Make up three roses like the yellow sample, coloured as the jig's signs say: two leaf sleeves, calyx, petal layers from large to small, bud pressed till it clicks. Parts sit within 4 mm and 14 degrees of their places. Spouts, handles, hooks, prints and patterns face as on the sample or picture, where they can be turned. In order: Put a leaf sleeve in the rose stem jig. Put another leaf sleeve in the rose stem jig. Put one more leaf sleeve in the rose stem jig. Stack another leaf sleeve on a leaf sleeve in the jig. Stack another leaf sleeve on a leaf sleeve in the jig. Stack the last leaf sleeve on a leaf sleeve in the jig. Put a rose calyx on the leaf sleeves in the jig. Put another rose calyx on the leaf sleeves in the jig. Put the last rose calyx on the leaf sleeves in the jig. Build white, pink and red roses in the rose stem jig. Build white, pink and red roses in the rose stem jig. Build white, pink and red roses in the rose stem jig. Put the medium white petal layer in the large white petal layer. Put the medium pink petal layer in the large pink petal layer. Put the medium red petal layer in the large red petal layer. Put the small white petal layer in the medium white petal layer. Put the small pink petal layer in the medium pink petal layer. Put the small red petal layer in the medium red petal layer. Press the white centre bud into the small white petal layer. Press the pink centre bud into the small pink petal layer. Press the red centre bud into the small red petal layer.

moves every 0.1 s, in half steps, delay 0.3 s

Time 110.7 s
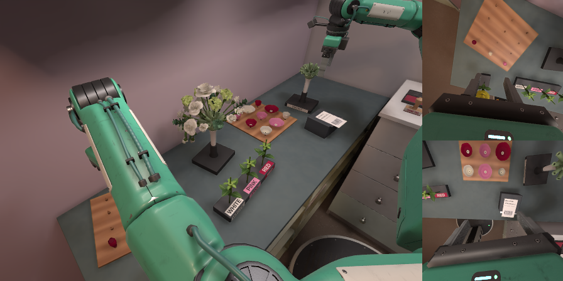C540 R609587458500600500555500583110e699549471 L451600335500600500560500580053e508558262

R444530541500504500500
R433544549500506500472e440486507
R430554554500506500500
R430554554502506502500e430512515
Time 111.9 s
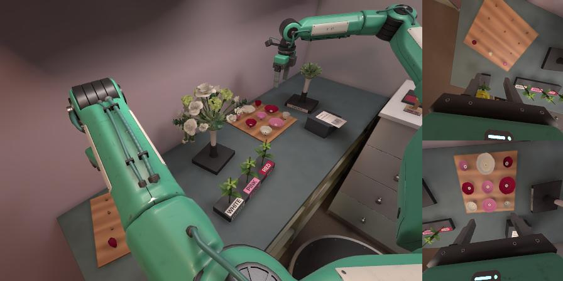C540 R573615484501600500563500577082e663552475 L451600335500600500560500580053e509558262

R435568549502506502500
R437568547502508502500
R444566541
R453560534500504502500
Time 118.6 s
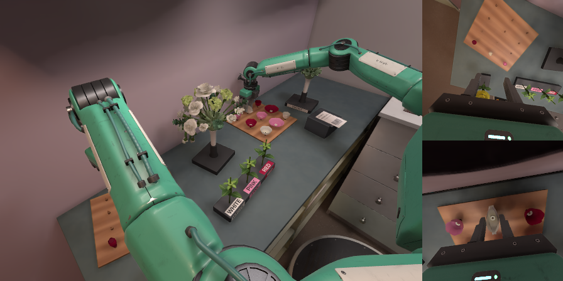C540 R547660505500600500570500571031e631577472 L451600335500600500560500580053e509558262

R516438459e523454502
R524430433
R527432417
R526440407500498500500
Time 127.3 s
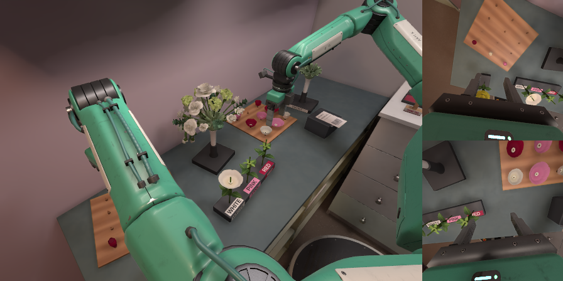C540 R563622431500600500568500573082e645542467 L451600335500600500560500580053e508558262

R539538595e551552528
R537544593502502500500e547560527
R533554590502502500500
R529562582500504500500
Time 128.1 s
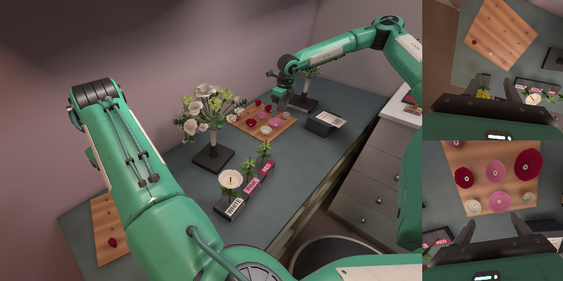C540 R577643469500600499571501570082e667562479 L451600335500600500560500580053e508558262

R502518502
hold
hold
hold
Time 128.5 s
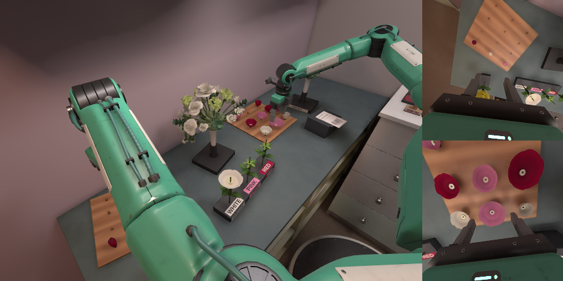C540 R579653473500600499571501570082e667568480 L451600335500600500560500580053e509558262

hold
R500498498
R499498496
R499498496
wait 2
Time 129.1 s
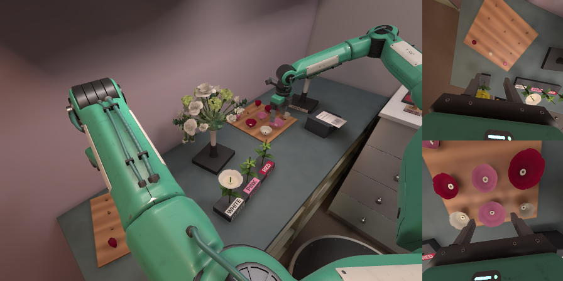C540 R578653473500600499571501570082e667568480 L451600335500600500560500580053e509558262

hold
R500514500502500500500
R500528500502498500500
R500536500
R502534500
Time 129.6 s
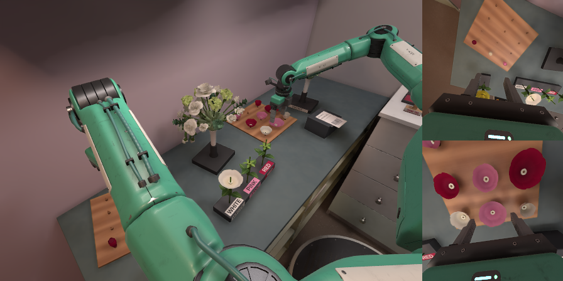C540 R578653473500600500571500570082e666568480 L451600335500600500560500580053e508558262

R502532498
R502530498
R502526500
R500518500500500502497
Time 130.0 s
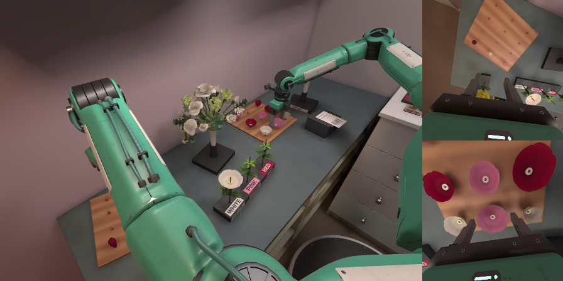C540 R578661473500600500571500571082e664571480 L451600335500600500560500580053e508558262

hold
R502496498500500500497
R502490498
R502490498500500500497
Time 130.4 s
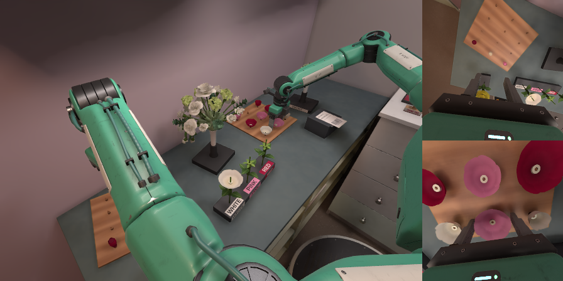C540 R578666473500600500571500571079e664573480 L451600335500600500560500580053e509558262

R502490500
R502490500500500500497
R502490500
R500492498500500500497
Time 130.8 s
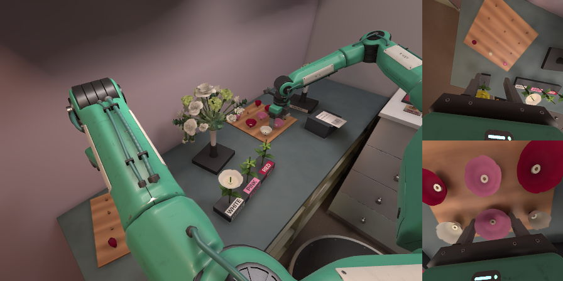C540 R578665473500600500571500571073e664573480 L451600335500600500560500580053e509558262

R500490498
R502490498500500500497
R502492500
R502492500500500500497e496490499
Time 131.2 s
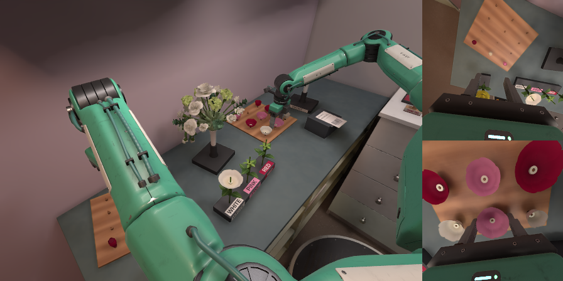C540 R578663473500600500571500571067e664572480 L451600335500600500560500580053e509558262

hold
R502494498500500500497
R502494500
R500494500502500500497
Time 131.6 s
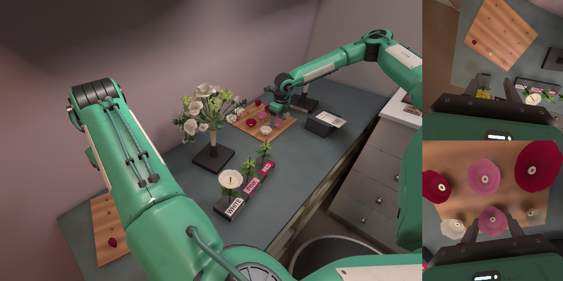C540 R578661473500600500571500571061e664571480 L451600335500600500560500580053e508558262

hold
R502496498500500500497
hold
R502496500500500500497
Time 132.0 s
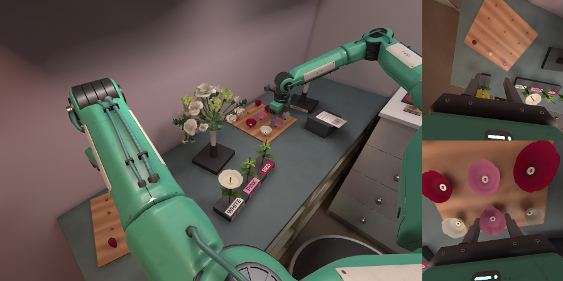C540 R578661473500600501571499571055e664570480 L451600335500600500560500580053e508558262

hold
R502498500500500502497
hold
R502498498500500500497
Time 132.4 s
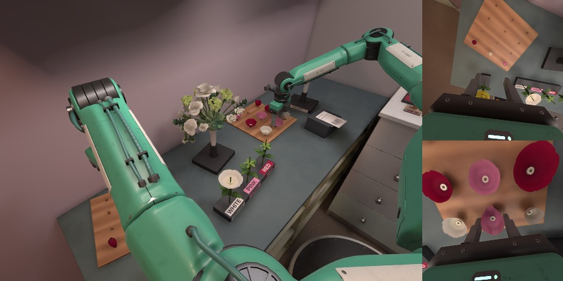C540 R578660473500600500571500571049e664570480 L451600335500600500560500580053e508558262

hold
R500498498500500500497
hold
R502498500500500500497
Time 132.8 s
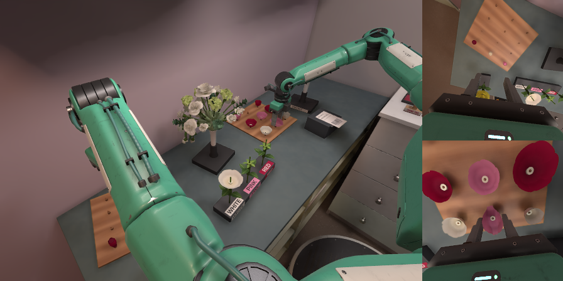C540 R578660473500600500571500571043e665570480 L451600335500600500560500580053e508558262

hold
R502498500500500500497
hold
R502498500500500500497
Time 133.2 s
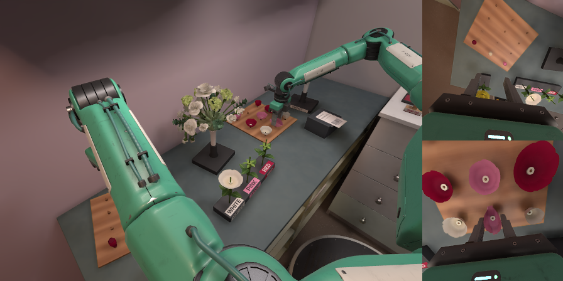C540 R578660473500600500571500571037e665570480 L451600335500600500560500580053e508558262

hold
hold
R502486498
R502472498
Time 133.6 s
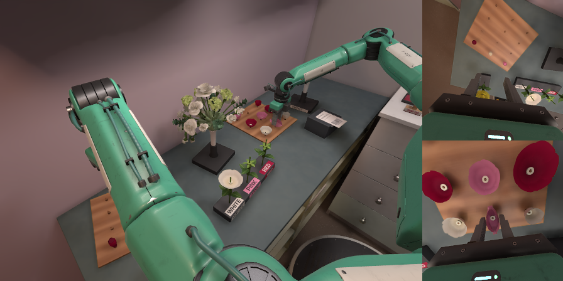C540 R578660473500600500571500571031e665571480 L451600335500600500560500580053e508558262

R499458496
R495448493
R486432476500498500500
R477420457
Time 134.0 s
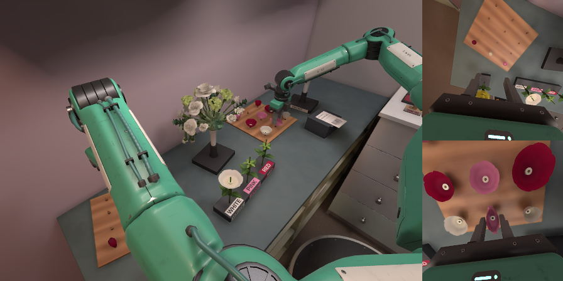C540 R578657473500600500571500571031e666569480 L451600335500600500560500580053e508558262

R468418440500496500500e464458488
R466424428
R465434420500498500500
R464442415500498500500
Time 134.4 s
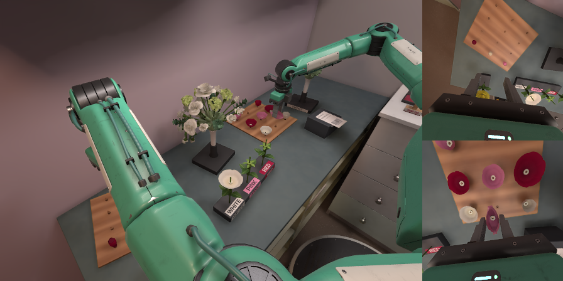C540 R574642467500600500570500572031e663562478 L451600335500600500560500580053e508558262

R464448411500496500500e440464477
R465454406e437462474
R465456406500498500500e435466472
R465460404500498500500e432472470
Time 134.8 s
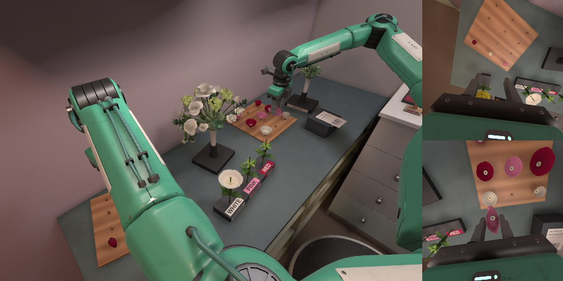C540 R566628450500600501568500573031e653554474 L451600335500600500560500580053e508558262

R465466404498496500500e430474465
R463470405e429476461
R460472403500496500500e426478455
R458476403e423480451
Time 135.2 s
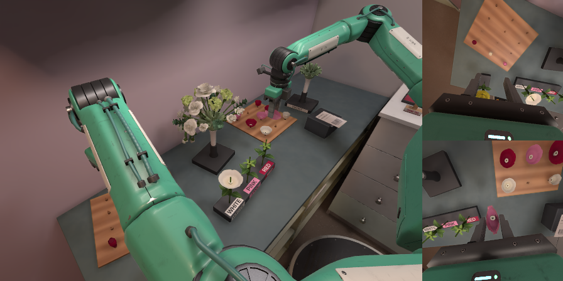C540 R558620429500600501567499574031e639547468 L451600335500600500560500580053e508558262

R456480404e423484447
R452486404498498500500e422490443
R447494407498496500500e422498440
R443500412e421504438
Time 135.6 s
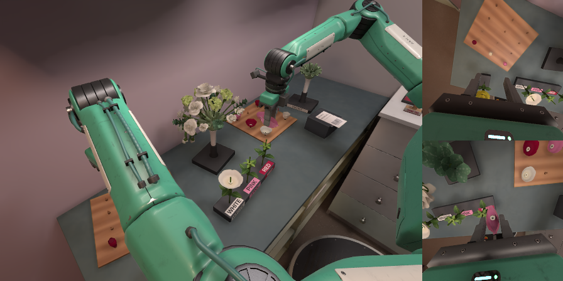C540 R549614408500600501565499576031e623542457 L451600335500600500560500580053e508558262

R446514426500498502500e428514443
R452526441500498502500e440520451
R468532465
R485526484
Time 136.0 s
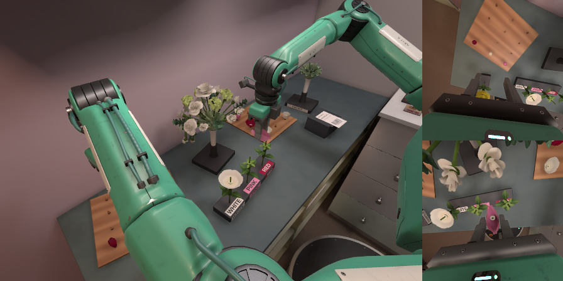C540 R537614389501600500564499577031e607542444 L451600335500600501560500580053e508558262

R497516496
hold
hold
hold
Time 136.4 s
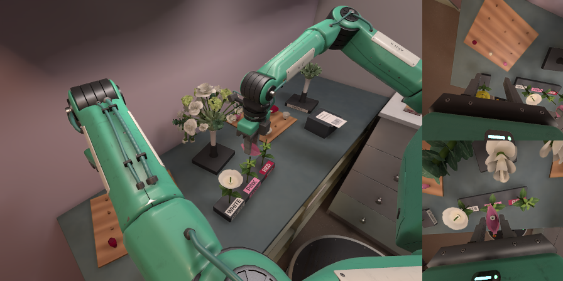C540 R531620382500600501563499578031e601545439 L451600335500600500560500580053e509558262

hold
hold
R505498503
R505498505
hold
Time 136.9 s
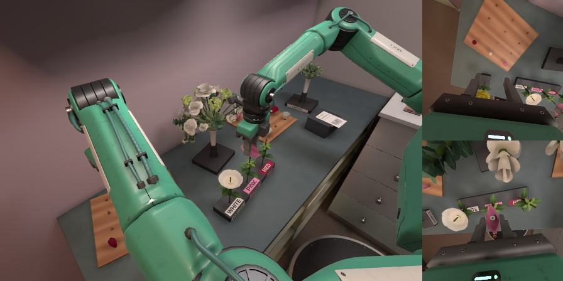C540 R531620382500600501563500577031e601545439 L451600335500600501560500580053e509558262

hold
R502498500
hold
R504504497
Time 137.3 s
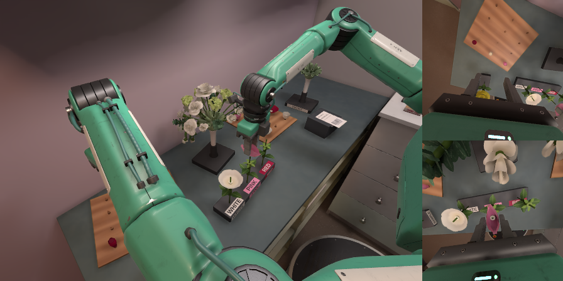C540 R531620382500600501563500577031e602545440 L451600335500600501560500580053e509558262

R504510497498498500500
R504512499
R502512502
R502514500
R504514499
R504512499
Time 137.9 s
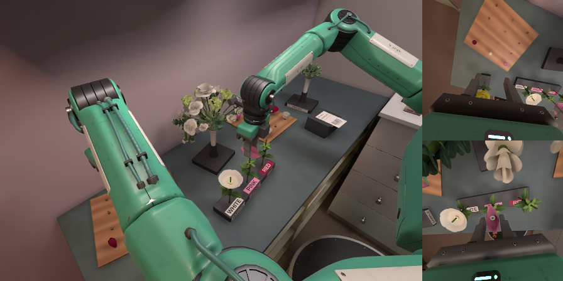C540 R531622382500600500563500578031e601547440 L451600335500600501560500580053e509558262

R502510502
R502506502
hold
R504498499
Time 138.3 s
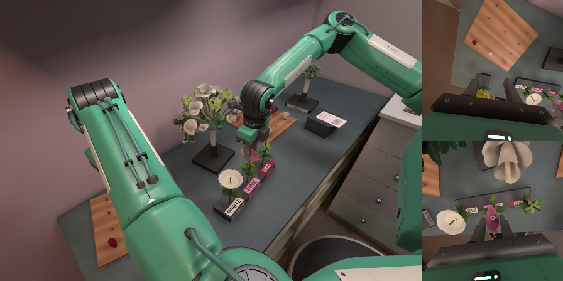C540 R531626382500600500563500578031e600548440 L451600335500600501560500580053e509558262

hold
R502498500
hold
hold
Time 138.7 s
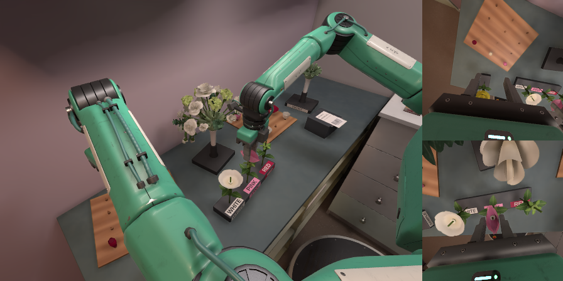C540 R531626382500600500563500578031e600548440 L451600335500600501560500580053e509558262

hold
R502498500
hold
hold
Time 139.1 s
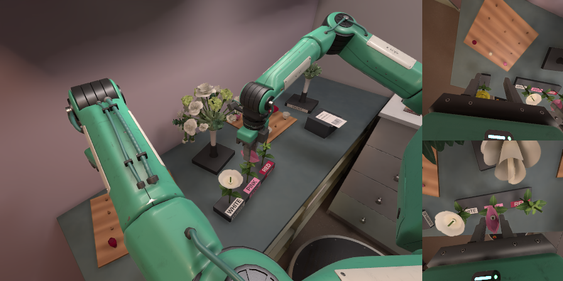C540 R531626382500600500563500578031e600548440 L451600335500600501560500580053e509558262

hold
R502506502
R502512502
R504514499
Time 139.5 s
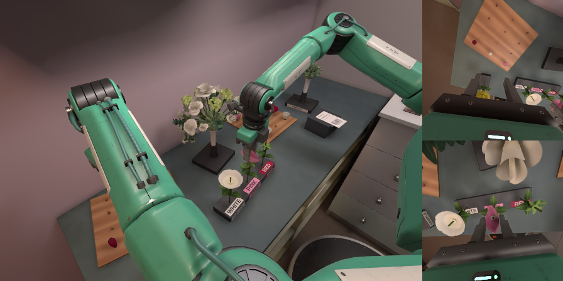C540 R531626382500600500563500578031e600548440 L451600335500600501560500580053e509558262

R504510499
R502506500
R502502500500500500540
R502500500500500500540
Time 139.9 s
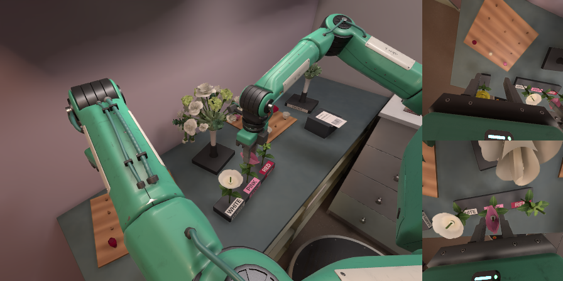C540 R531629382500600500563500578031e600550440 L451600335500600501560500580053e509558262

R504500501500500500540
hold
hold
R502498500
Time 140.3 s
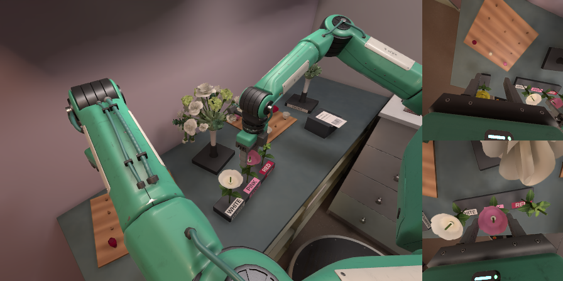C540 R531630382500600500563500578073e599550440 L451600335500600501560500580053e509558262

R502494500
R504472501
R509450507e514474502
R533442527
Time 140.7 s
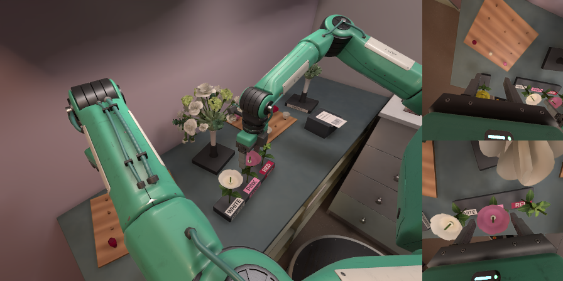C540 R531630382500600500563500578082e599550440 L451600335500600501560500580053e509558262

R559450553500502500500
R570468574
R570486584500504500500e577494563
R565500589e578500558
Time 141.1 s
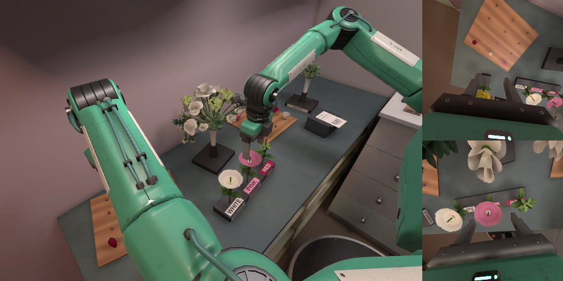C540 R537619388500600500563500578082e608544446 L451600335500600501560500580053e508558262

R559506592500502500500e578510557
R554510595500502500500e576518555
R550512597500504500500e573522549
R548516598e572524543
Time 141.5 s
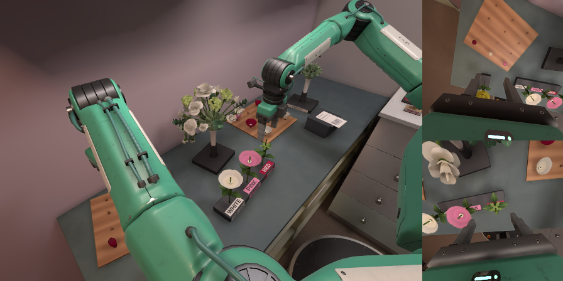C540 R550618406499600500564501576082e625544459 L451600335500600501560500580053e509558262

R544520600502502498500
R538522601502504500500
R536524600
R534524600500502500500e554528524
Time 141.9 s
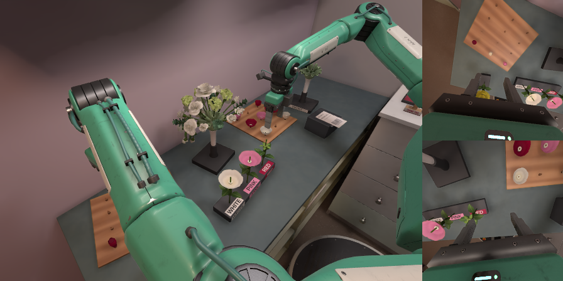C540 R560622428500600500566501575082e642548469 L451600335500600500560500580053e508558262

R532526600500502500500e550524518
R528528601502504500500
R526530601
R524530601500502500500
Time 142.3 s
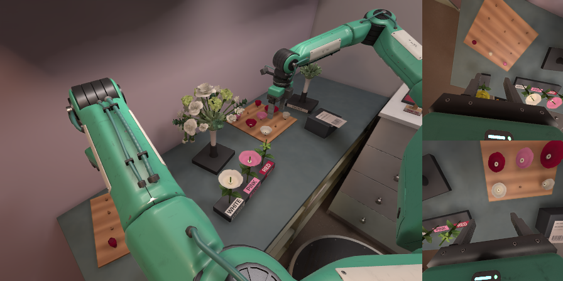C540 R567628449500600499567501574082e655555475 L451600335500600500560500580053e508558262

R524532599500504500500e526526510
R522534600e517522507
R520536600502502502500e511524506
R520540598502502502500
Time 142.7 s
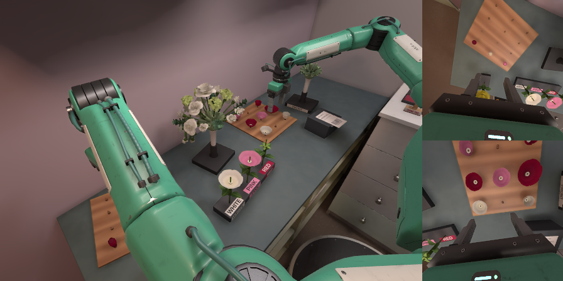C540 R572635471500600499569501572082e663561478 L451600335500600500560500580053e508558262

R521542596502504500500
R517544584
R515544570
R511536547
